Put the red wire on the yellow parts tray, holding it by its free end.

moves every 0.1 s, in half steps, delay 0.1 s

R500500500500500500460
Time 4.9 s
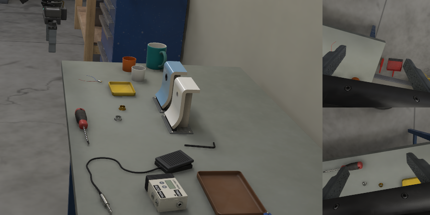C523 R427627658500600500475500597110e418530601 L410623762500600500475500597110e367545804

R502502506500502500460
R502508515500504500460
R508516535500510500460
R515526557500518500460
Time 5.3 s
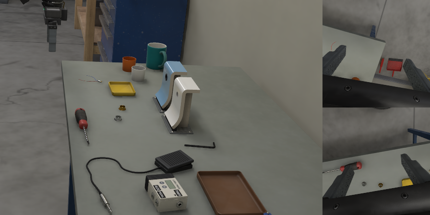C523 R427628660500600500476500597083e419530603 L410623762500600500475500597110e367545804

R520534580500524500460
R522542595500528500462
R525546603500530500500
R525548603502530499500
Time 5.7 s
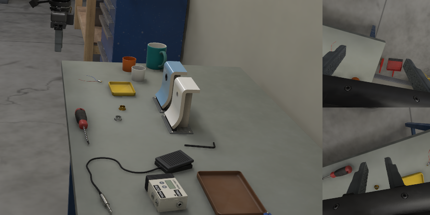C523 R431635676500600500493500600026e424535617 L410623762500600500475500597110e367545804

R526548604502532499500
R525546603502532499500
R525546603500532500500
R525548603501530497500
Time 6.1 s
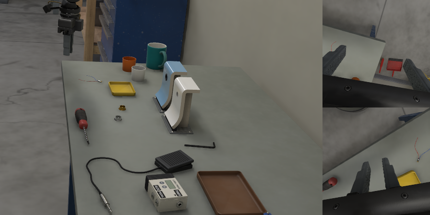C523 R435644696499600500515500599024e427545638 L410623762500600500475500597110e367545804

R525552603501530497500
R523558601502530499500
R523566589502532499500
R519574575502530499500
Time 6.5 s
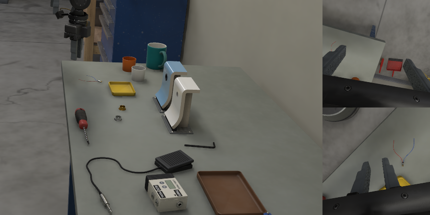C523 R440655716499600500535501594024e424558658 L410623762500600500475500597110e367545804

R515576554501526497500
R510570534501520497500
R505554516502514499500
R502536503e505538504
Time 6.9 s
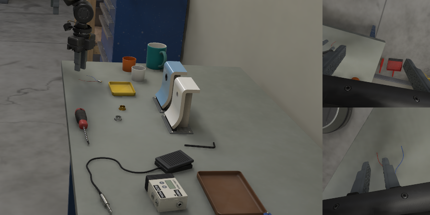C523 R442669726500600500550501587024e420573671 L410623762500600500475500597110e367545804

R502518499
R502508499
R500502500
hold
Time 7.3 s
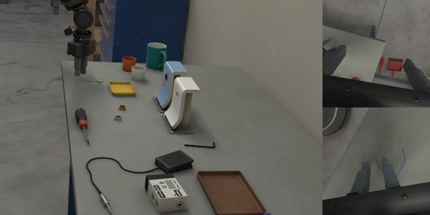C523 R443673726500600500551500586024e421578672 L411623762500600500475500597110e367545804

hold
R502500499500500500490
R500504500
R500510500
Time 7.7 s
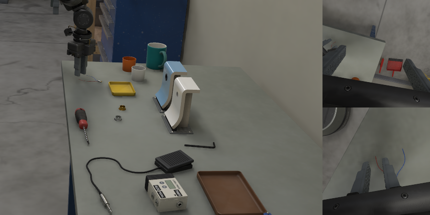C523 R443673726500600500551500586017e421578672 L410623762500600500475500597110e367545804

R498512501500502500500
R498512501
R497512499
R499512498
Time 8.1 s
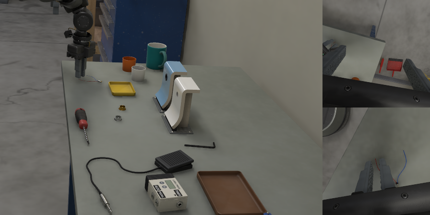C523 R442675726500600500552500585014e421580672 L410623762500600500475500597110e367545804

R499510498
R500506500
R500506500
R500506500
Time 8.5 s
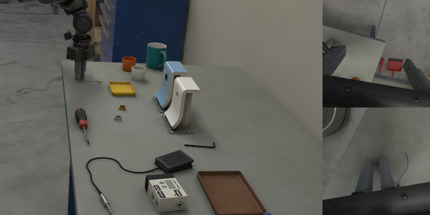C523 R442677726500600500552500585014e421581672 L410623762500600500475500597110e367545804

R499506498
R500506500
R500500500
hold
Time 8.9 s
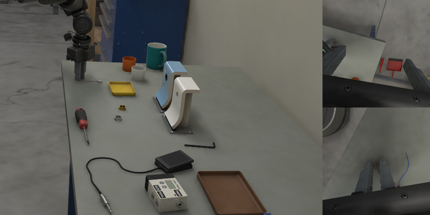C523 R442678726500600500552500585014e421582673 L410623762500600500475500597110e367545804

hold
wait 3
R500500500500500500486
hold
hold
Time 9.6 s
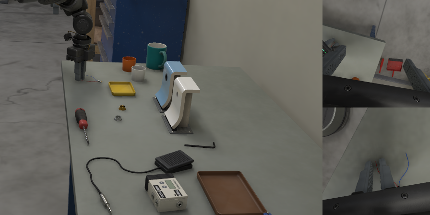C523 R442678726500600500552500585014e421582673 L410623762500600500475500597110e367545804

hold
hold
R502492499
R506482498502500499500
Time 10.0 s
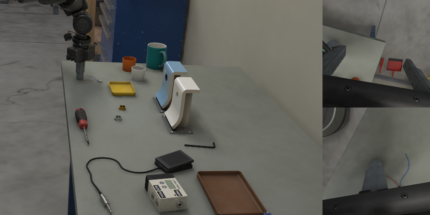C523 R442678726500600500552500586000e421582673 L410623762500600500475500597110e367545804

R514466500505500497500
R522454501507500496500
R536448501508500495500
R548448501510500494500
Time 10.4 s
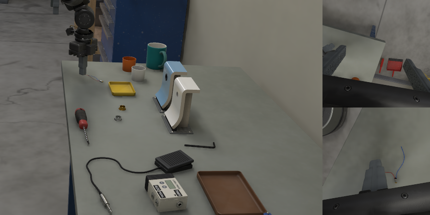C523 R445671726502600504552496585000e422578670 L410623762500600500475500597110e367545804

R552450500510502494500
R549448500510500494500
R539446499508500495500
R528442496508500495500
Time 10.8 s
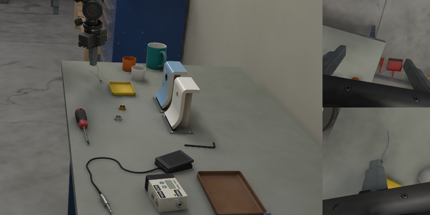C523 R455661727506599510552488585000e424572666 L411623762500600500475500597110e367545804

R516450495507500496500
R508462495505500497500
R503480498503500498500
hold
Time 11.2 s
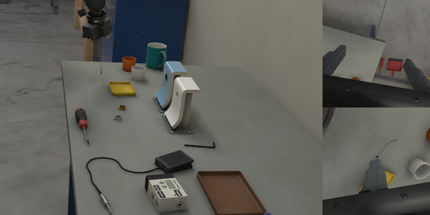C523 R458652726509599514551483584000e425565662 L410623762500600500475500597110e367545804

hold
hold
hold
hold
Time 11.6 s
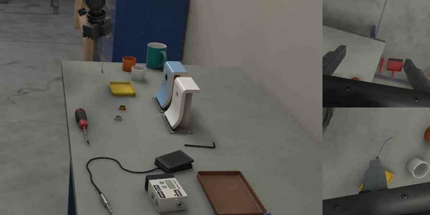C523 R458651726509598515551483584000e425565661 L410623762500600500475500597110e367545804

hold
hold
hold
hold
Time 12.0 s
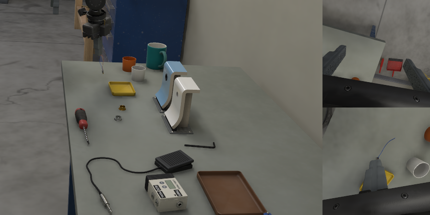C523 R458651726509598515551483584000e425565661 L410623762500600500475500597110e367545804

hold
hold
hold
R505498497500504500500
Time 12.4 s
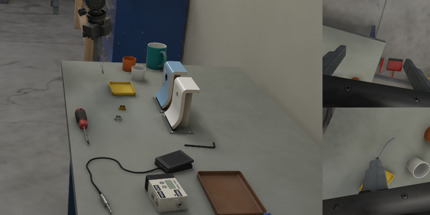C523 R458651726509598515551483584000e425565661 L410623762500600500475500597110e367545804

R511498491501508502500
R522494482502516503500
R535492473502526503500
R549490462503538505500
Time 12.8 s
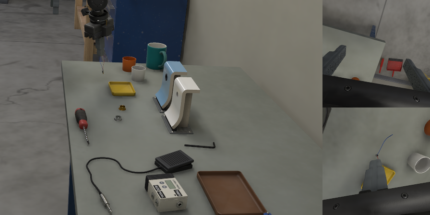C523 R461651724509598515558483580000e426565660 L410623762500600500475500597110e367545804

R560494453504548507500
R569496447505554508500
R570500446505554508500
R570506449504552507500
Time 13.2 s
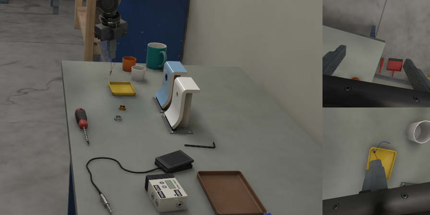C523 R473649715509598515581484556000e429567656 L410623762500600500475500597110e367545804

R561510454504548507500
R549510465503538505500
R537510472502530503500
R523506483501518502500
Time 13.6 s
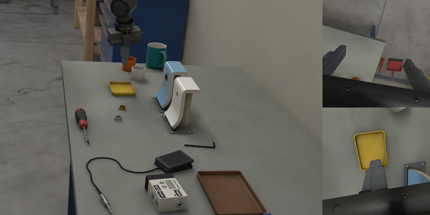C523 R485651706509598515595487529000e431573655 L411623762500600500475500597110e367545804

R511504491500510500500
R505500497
hold
hold
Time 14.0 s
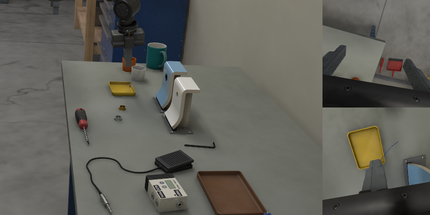C523 R487652704509598515597487522000e431575655 L410623762500600500475500597110e367545804

hold
hold
hold
hold
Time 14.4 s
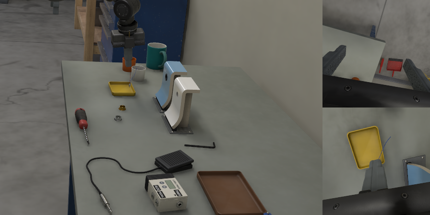C523 R487652705509598515597487523000e431575655 L410623762500600500475500597110e367545804

hold
hold
hold
R500500500501500502500
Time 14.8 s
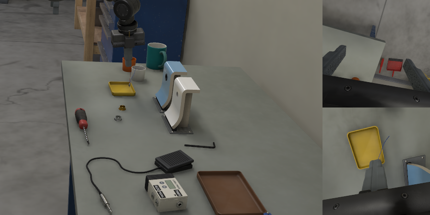C523 R487652705509598515597487523000e431575655 L410623762500600500475500597110e367545804

hold
hold
hold
hold
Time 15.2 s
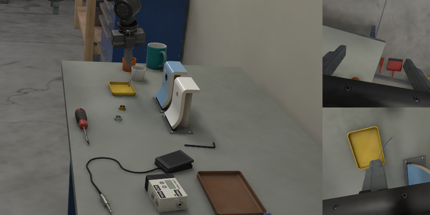C523 R487652705509598515597488523000e431575656 L410623762500600500475500597110e367545804

R499506498
R501514497
R502528496
R502536499
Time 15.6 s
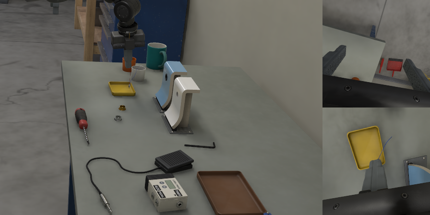C523 R487654704509598515597488523000e431576655 L410623762500600500475500597110e367545804

R490536511
R479530523
R471526530
R471526530
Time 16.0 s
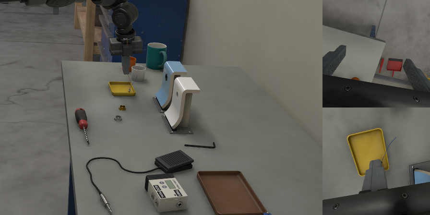C523 R485660707509598515597488523000e431580656 L411623762500600500475500597110e367545804

R473530529
R477534527
R481538522
R483540518
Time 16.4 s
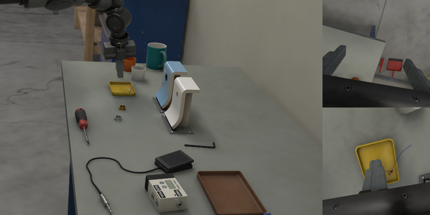C523 R480667712509598515597488523000e430583658 L410623762500600500475500597110e367545804

R489536512
R493532507
R496524505
R498516504
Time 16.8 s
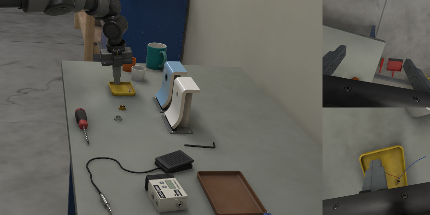C523 R478674715509598515597488523000e430588660 L410623762500600500475500597110e367545804

R498508501
hold
hold
hold
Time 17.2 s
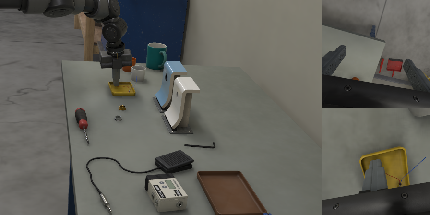C523 R478675715509598515597488523000e429589661 L410623762500600500475500597110e367545804

hold
hold
hold
hold
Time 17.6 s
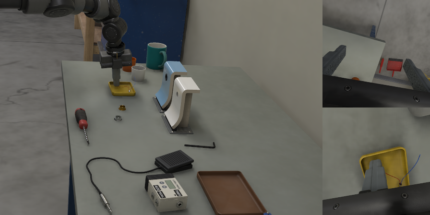C523 R478675715509598515597488523000e429589661 L410623762500600500475500597110e367545804

hold
hold
hold
hold
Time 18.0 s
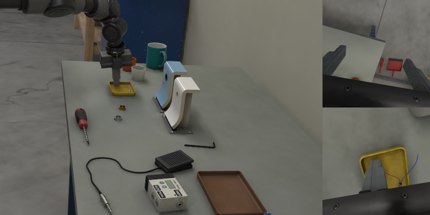C523 R478675715509598515597488523000e429589661 L410623762500600500475500597110e367545804

hold
hold
hold
hold
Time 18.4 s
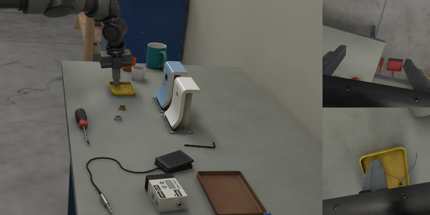C523 R478675715509598515597488523000e429589661 L410623762500600500475500597110e367545804

R500500500500500500513
hold
hold
hold
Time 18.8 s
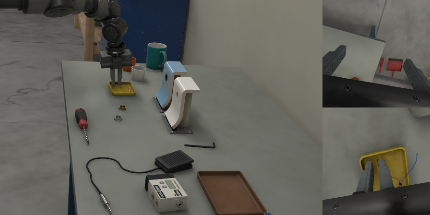C523 R478675715509598515597488523013e429589661 L410623762500600500475500597110e367545804

hold
R500494500
R499486498
R499474498
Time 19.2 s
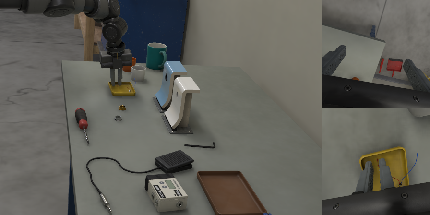C523 R478675715509598515597488523013e429589661 L410623762500600500475500597110e367545804

R498462497
R498456497
R500460496
R498474497
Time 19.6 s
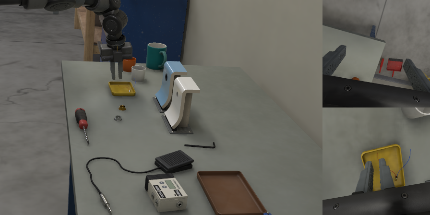C523 R477667714509598515597488523013e430584659 L410623762500600500475500597110e367545804

hold
hold
hold
hold
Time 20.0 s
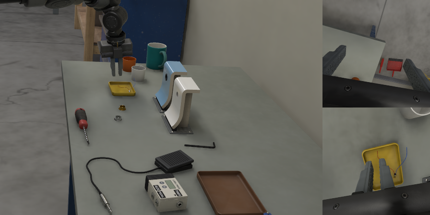C523 R477665714509598515597488523013e430581658 L410623762500600500475500597110e367545804

hold
R499482498500500500540
R498462497500500500540
R497434495500500500540
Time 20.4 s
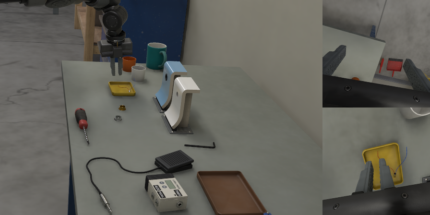C523 R477663714509598515597488523019e430581658 L411623762500600500475500597110e367545804

R496420493500500500540
R496418493500500500540
R497430495500500500540
R496460498500500500540
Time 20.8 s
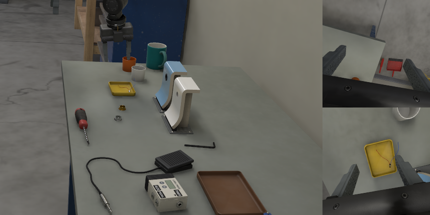C523 R476649713509598515597488523076e430571655 L410623762500600500475500597110e367545804

hold
hold
hold
hold
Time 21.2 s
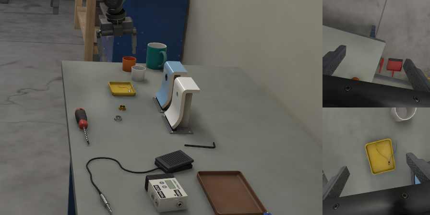C523 R476645713509598515597488523109e429568655 L410623762500600500475500597110e367545804

hold
hold
hold
hold
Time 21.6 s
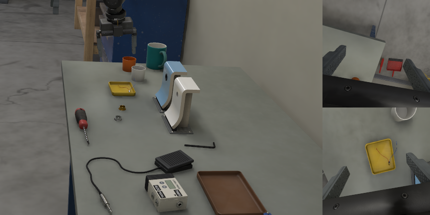C523 R476645713509598515597488523109e429568655 L410623762500600500475500597110e367545804

hold
hold
hold
hold
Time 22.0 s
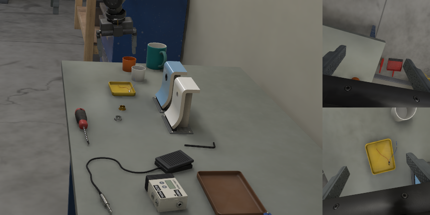C523 R476645713509598515597488523109e429568655 L410623762500600500475500597110e367545804

done
